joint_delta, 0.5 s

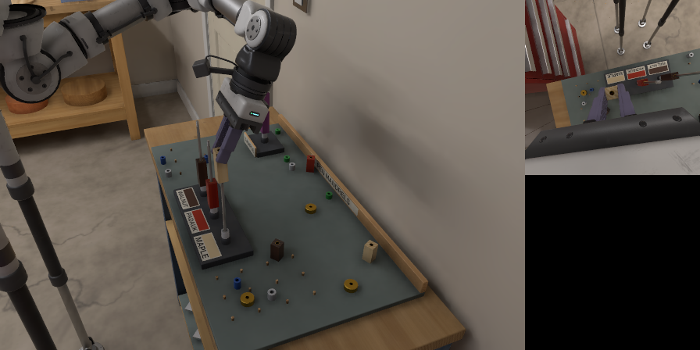R joints -21 108 88 105 47 90 96, 551 -264 247, -42 0 -91, -1 100 0, 19. Torso joints 665. Base. Camera 390 -927 685, 28 76 -58, 94 -34 0

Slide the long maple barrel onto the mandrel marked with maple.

R508441580524578433510481
